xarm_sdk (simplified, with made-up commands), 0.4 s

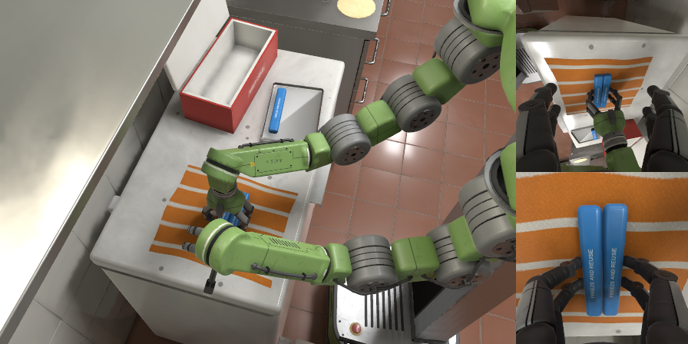R 588 43 20, 0 0 -100, -98 17 0, 54, tips 18 -34 146, 18 36 146, -18 35 146, -18 -35 146. L 575 195 168, 15 -37 -92, 97 -13 22, 126, tips 18 74 147, 18 -74 147, -18 -74 147, -18 74 147. Base. Camera 434 590 1108, 7 -54 -84, -99 -12 -1
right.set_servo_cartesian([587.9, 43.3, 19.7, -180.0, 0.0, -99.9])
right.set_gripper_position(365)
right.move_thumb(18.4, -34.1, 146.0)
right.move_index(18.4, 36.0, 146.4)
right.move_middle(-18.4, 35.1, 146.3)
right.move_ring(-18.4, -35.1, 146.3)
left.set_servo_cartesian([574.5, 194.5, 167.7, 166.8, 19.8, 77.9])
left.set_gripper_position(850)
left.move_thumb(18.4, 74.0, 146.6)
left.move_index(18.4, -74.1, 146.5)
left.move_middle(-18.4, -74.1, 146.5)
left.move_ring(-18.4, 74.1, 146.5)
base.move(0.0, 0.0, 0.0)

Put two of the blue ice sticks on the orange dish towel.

right.set_servo_cartesian([587.8, 42.1, 17.6, -179.9, 0.1, -99.9])
right.set_gripper_position(403)
right.move_thumb(18.4, -36.9, 146.2)
right.move_index(18.4, 38.8, 146.5)
right.move_middle(-18.4, 37.8, 146.4)
right.move_ring(-18.4, -39.0, 146.5)
left.set_servo_cartesian([575.0, 195.2, 167.3, 166.8, 19.8, 77.9])
base.move(-0.1, 0.0, 0.0)
